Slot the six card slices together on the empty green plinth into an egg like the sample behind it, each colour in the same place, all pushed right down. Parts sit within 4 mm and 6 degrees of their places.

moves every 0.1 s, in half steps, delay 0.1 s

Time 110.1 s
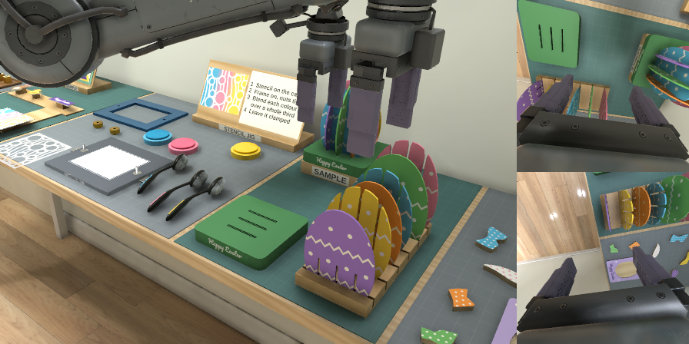C527 R536554375500600500559500581094e451524367 L529575451500600500559500580094e448530489

hold
R502498498498500498500
R512494492494496494500
R529484485485488487500
R549470478475480479500
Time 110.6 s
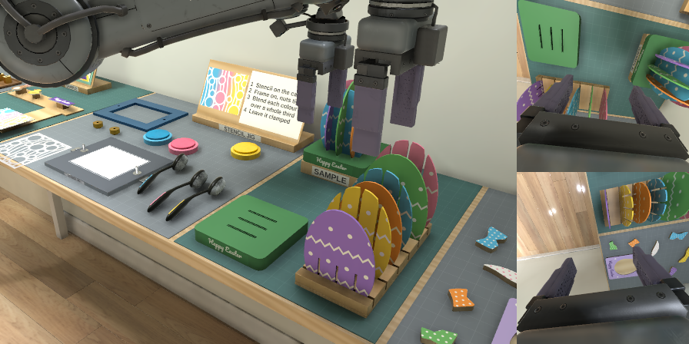C527 R539552373505600494556502583094e452523365 L529575451500600500559500580094e448530489

R565454473467474469500
R579440475460466462500
R589428488456456458500
R594418508454446454500
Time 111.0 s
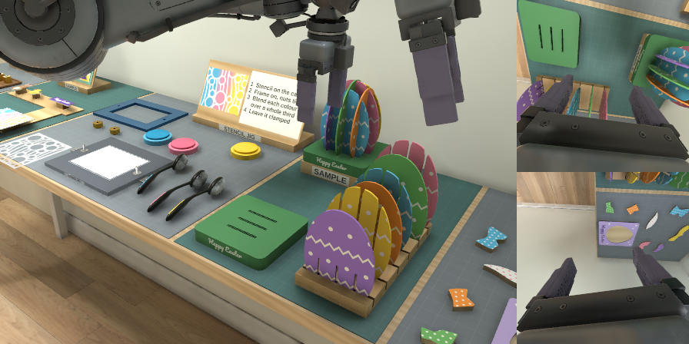C527 R556539368536589471534516592094e456518355 L529575451500600500559500581094e448530489

R587418530452436454500e515462429
R570432553452428460500e513452418
R547456572453418468500e513444416
R517490581457414480500e509438416
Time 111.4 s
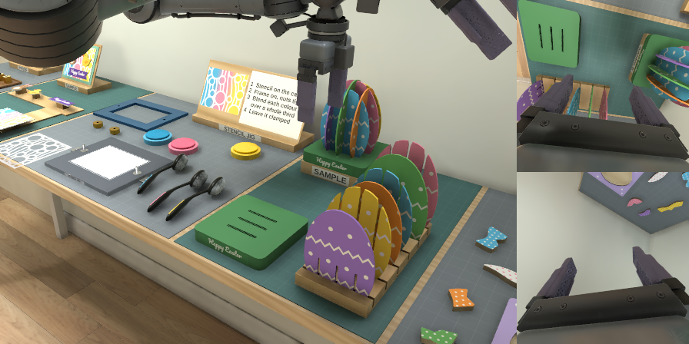C527 R572525379576560475493547588094e460507338 L529575451500600500559500580094e448530489

R483530573460414496500e505430418
R448568552463416513500e499424420
R413600518467422529500e491424424
R385618477468432541500e487420429
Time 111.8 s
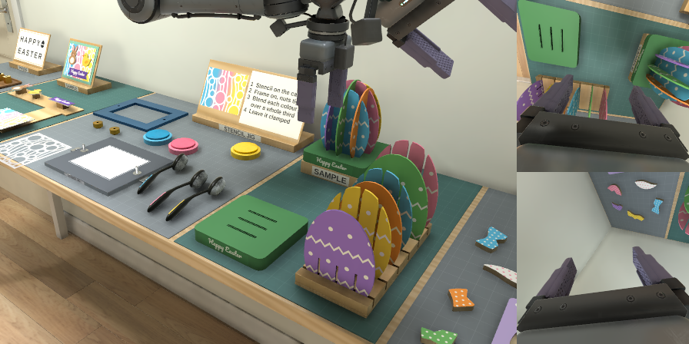C527 R562538390577563508442564550094e460491321 L529575451500600500559500580094e448530489

R362618438472446551500e485418437
R348608406476460559500e480420443
R341588385477472563500e478428453
R343562377479482561500e478432461
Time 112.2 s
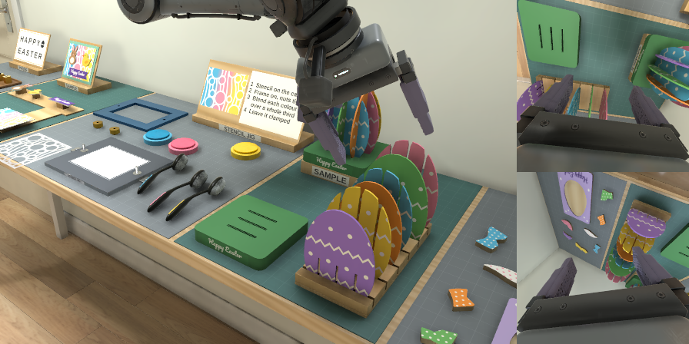C527 R529561371541590513409539515094e455474308 L529575451500600500559500580094e448530489

R353540384482492557500e481436469
R368522395486498549500e481450477
R391506415488502542500e481464481
R416500439491504532500e490470490
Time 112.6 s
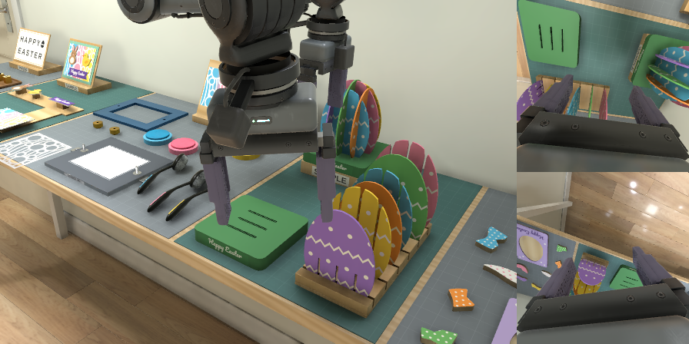C527 R500567348505600503401504510094e450463301 L529575451500600500559500580094e448530489

R448498462495504520500
R477498483498502510500
R494500498
R500500500
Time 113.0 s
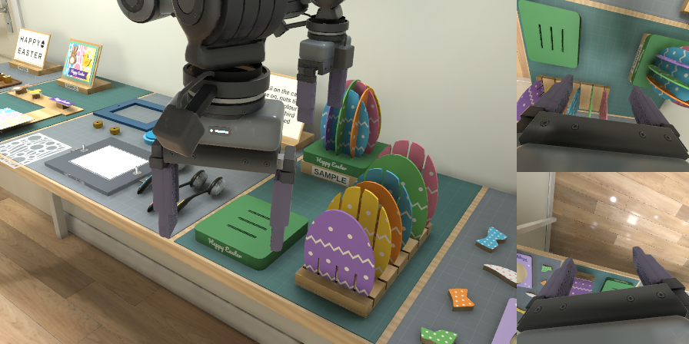C527 R493566343495600501401495512094e449460300 L529575451500600500559500581094e448530489

hold
hold
B500499502
B500498508
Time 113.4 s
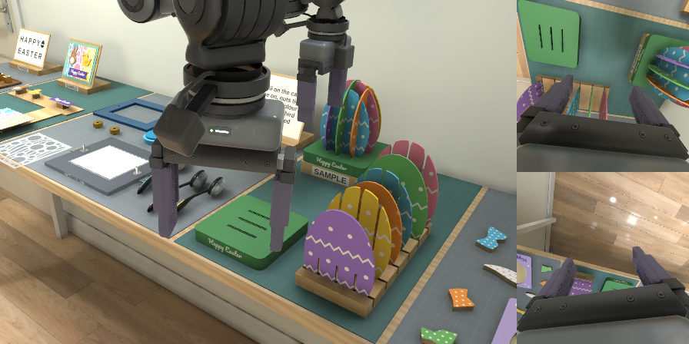C527 R493566343495600501401495511094e449460300 L529575451500600500559500581094e447530489

B501496518
B502493527
B502490536
B502488544
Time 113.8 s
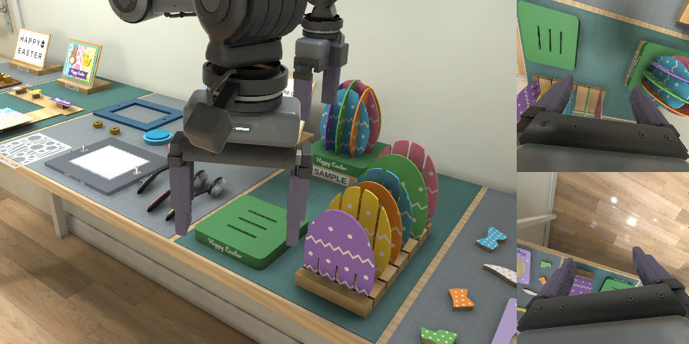C527 R498566345495600500400495504094e458460299 L526575456500600500553500585094e441530487

B503486551
B504484558
B504483563
B504482569
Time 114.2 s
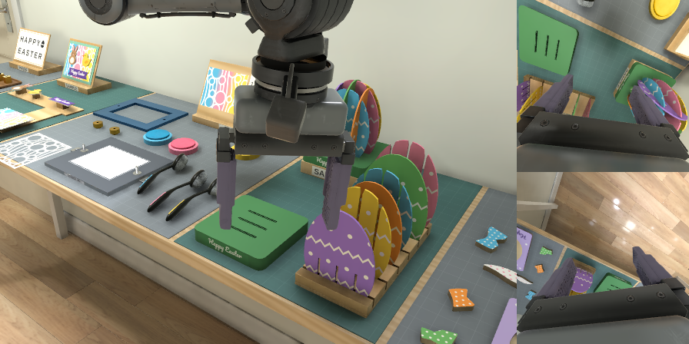C527 R509566351495600499401495486094e478460299 L517575465500600500537500593094e428530481

B504481573
B505480576
B505479578
B505479578
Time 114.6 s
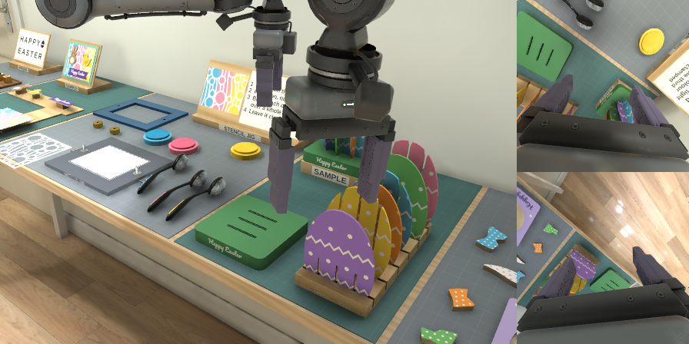C527 R522566363495600498407495463094e504460304 L503575475500600500514500599094e413530470

B505479578
B505480577
B505480575
B505481571
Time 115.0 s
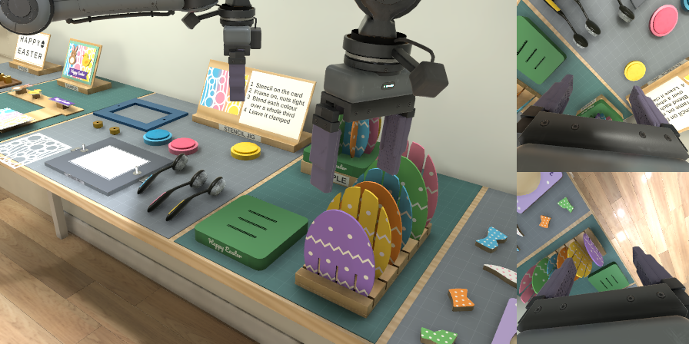C527 R532566377496600497419495442094e528460316 L486575481500600500490500599094e400530455

B505482567
B504484562
B503485555
B502487548
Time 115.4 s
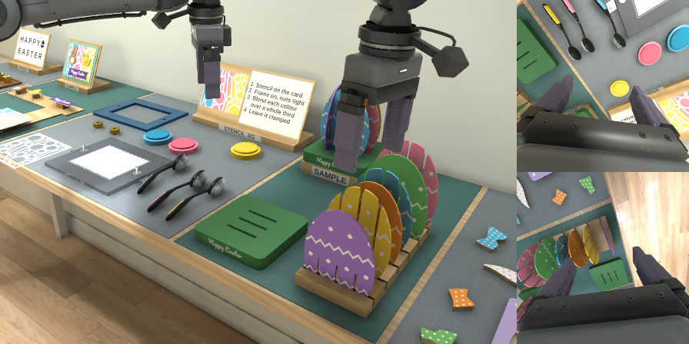C527 R538566390497600496431495427094e545460329 L472575483500600500471500596094e393530441

B502489540
B502492532
B502494524
B501496515
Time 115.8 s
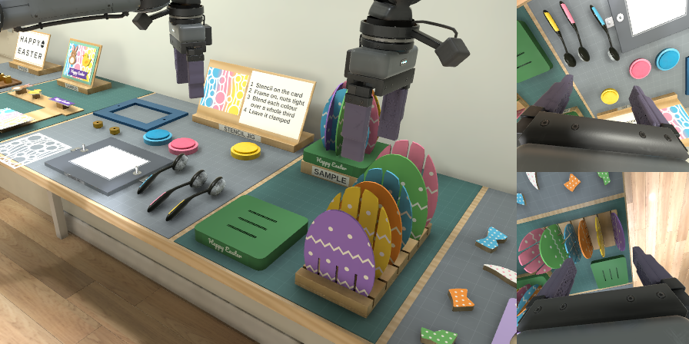C527 R539566397497600496439495421094e554460338 L465575483500600500461500592094e390530433

hold
hold
hold
hold
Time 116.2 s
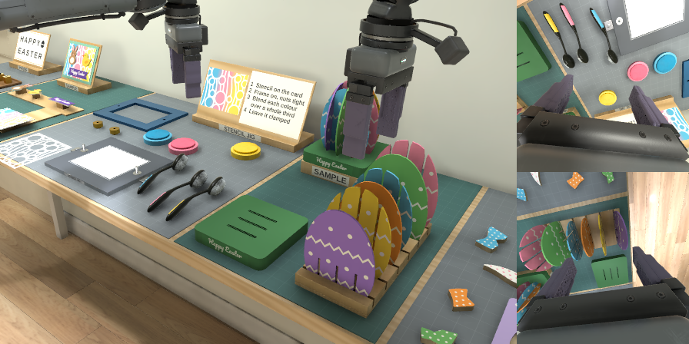C527 R540566398497600496440495420094e554460339 L464575483500600500460500592094e390530432

R500512500500500500460
R500526502500500500460
R498538502500500500460
R498540500
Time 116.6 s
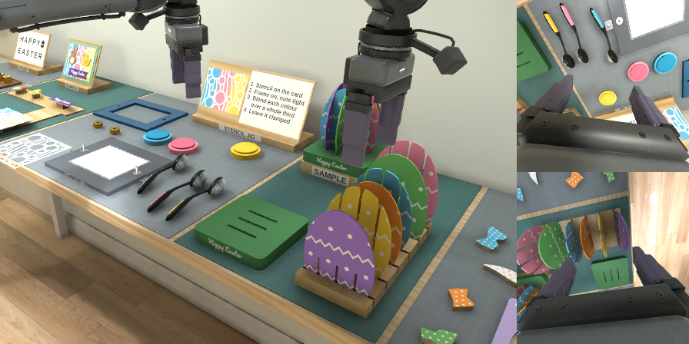C527 R539572398497600496440495420094e554463340 L464575483500600500460500592094e390530432

R498534498
R500524500500498498460
R502512500500498500460
R500502500500500500463
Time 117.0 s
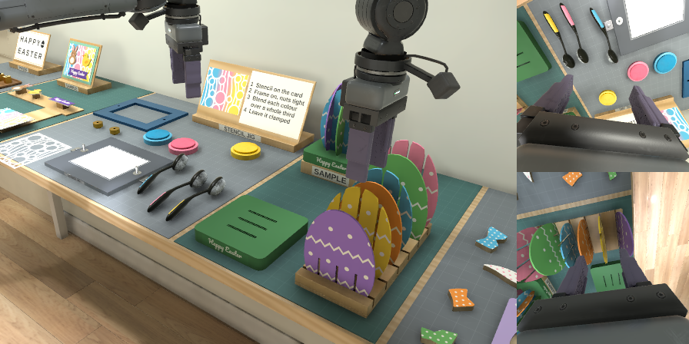C527 R539577398497600496441495419039e553467341 L464575483500600500460500592094e390530432

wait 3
R500500500
hold
hold
R498522500
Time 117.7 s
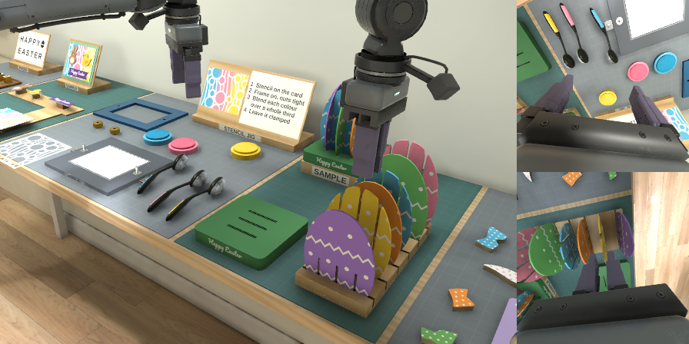C527 R539577398498600496441495420017e553467341 L464575483500600500460500592094e390530432

R496546500
R496564498500500502500
R498572498e489538516
R498560498
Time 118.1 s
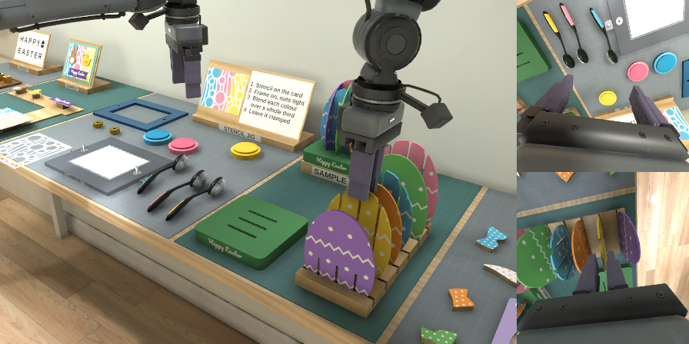C527 R539590398497600496441494420017e551475344 L464575483500600500460500592094e390530432

R498540500
R500520498
hold
R500500500
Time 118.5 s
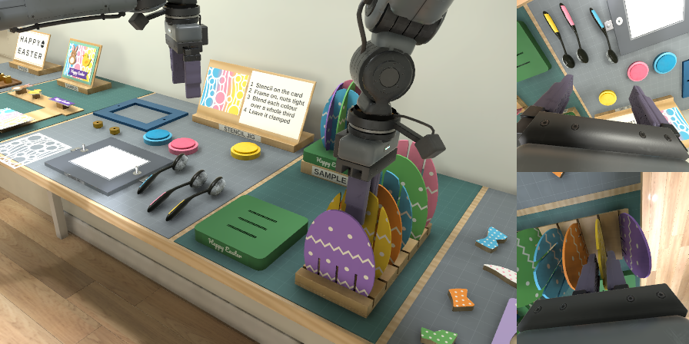C527 R538596397497600496441495420017e550478345 L464575483500600500460500592094e390530432

R500500500500500500483
hold
hold
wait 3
R500496500
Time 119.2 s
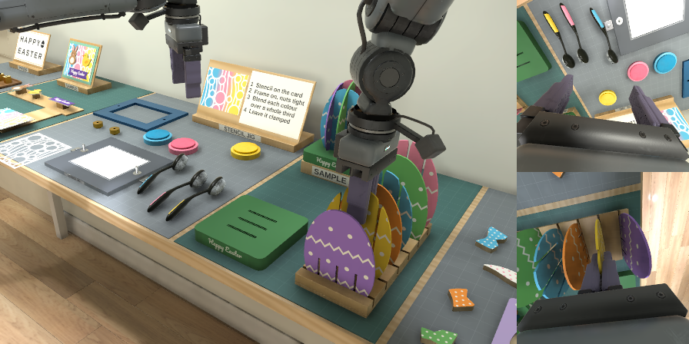C527 R538596397497600496441495420006e550478345 L464575483500600500460500592094e390530432

R500484502
R498468504
R481454517
R461448532
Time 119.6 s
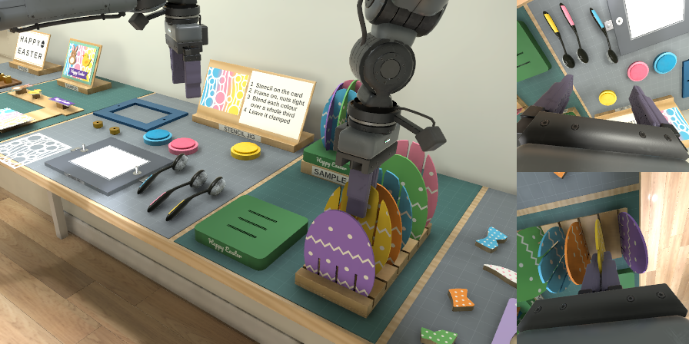C527 R538591398497600496441495420006e551475345 L464575483500600500460500592094e390530432

R440452548502500498500
R428456557506500496500e496488548
R424456559508500494500
R426456557508500492500
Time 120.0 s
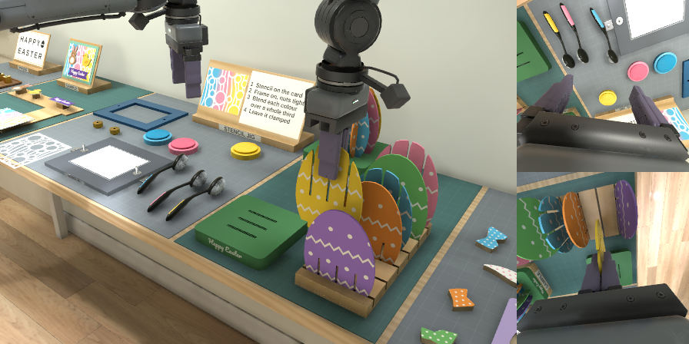C527 R524580409499600499441499420006e551472354 L464575483500600500460500592094e390530432

R424456557510500492500
R424464555512500490500
R428496543521500487500
R435532525527500481500
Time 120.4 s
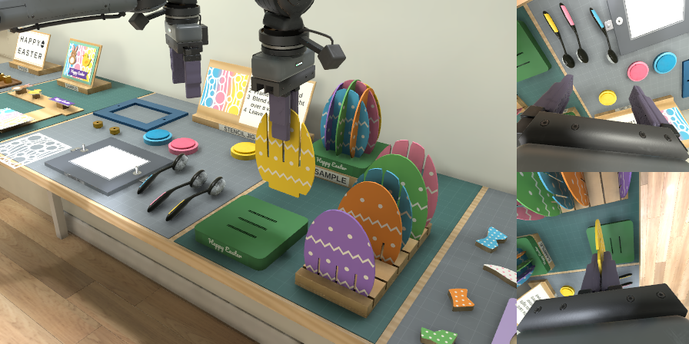C527 R507572422507599509441511420006e546474367 L464575483500600500460500592094e390530432

R452556506525500481500e477550517
R470564495523500483500e482548501
R484554489519500487500
R492536488510500492500
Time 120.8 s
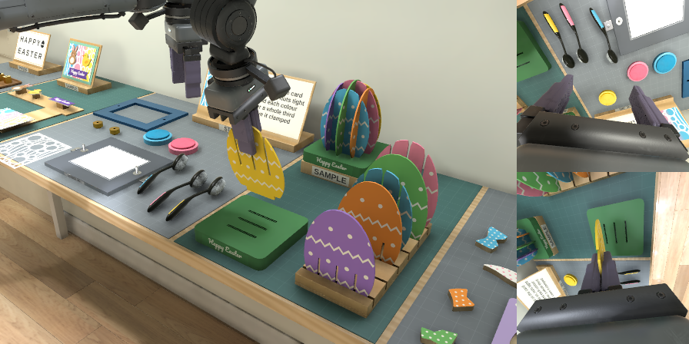C527 R497584423520594526444533424006e542485368 L464575483500600500460500592094e390530432

R500518494504500496500
hold
hold
hold
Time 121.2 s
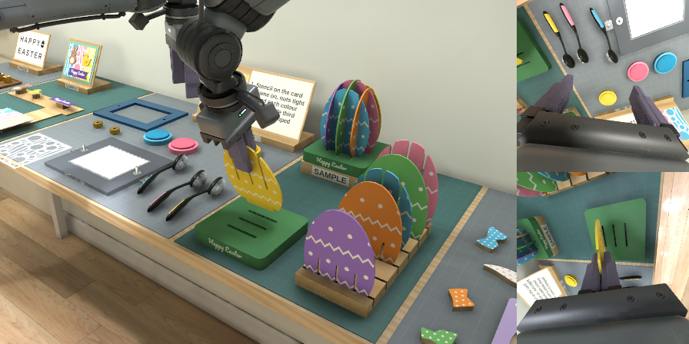C527 R497587422522593530445537425006e541486367 L464575483500600500460500592094e390530432

R502512502
R502526506502498502500
R502526506
R506520506
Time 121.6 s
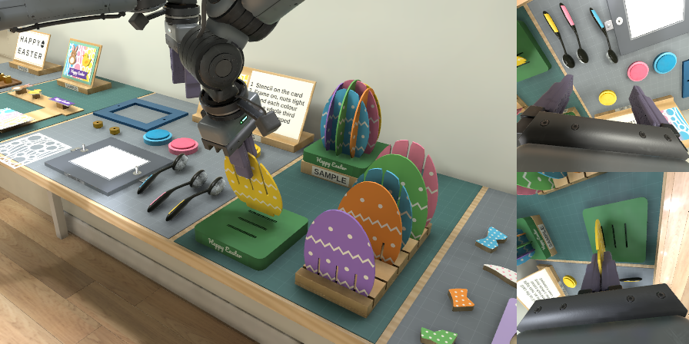C527 R498591423521593530445537425006e541487367 L464575483500600500460500592094e390530432

R504512504
R500508500
R498506498
R496504496
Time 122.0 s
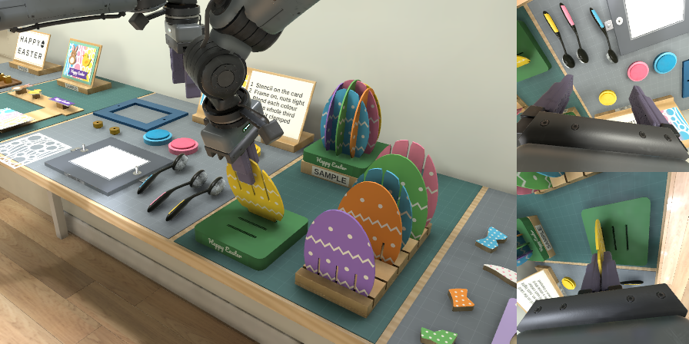C527 R498594423521593530445537425006e541488367 L464575483500600500460500592094e390530432

R496504496
R496504496498500500500e498512490
R502502504492500506500e497518484
R510502510484500511500
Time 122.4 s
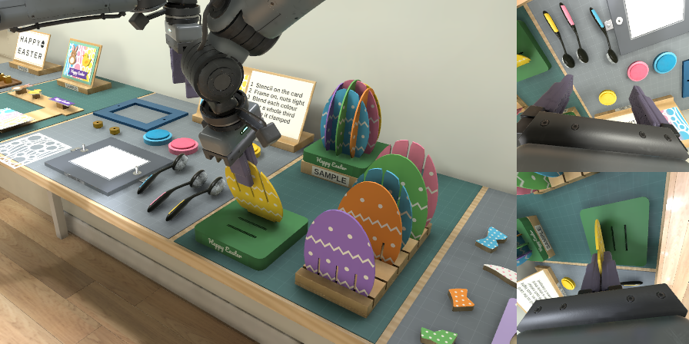C527 R498594423521593529445536425006e540490365 L464575483500600500460500592094e390530432

R513500519477500517500
R517500523473500519500
R519502525473500521500
R519504525473500521500
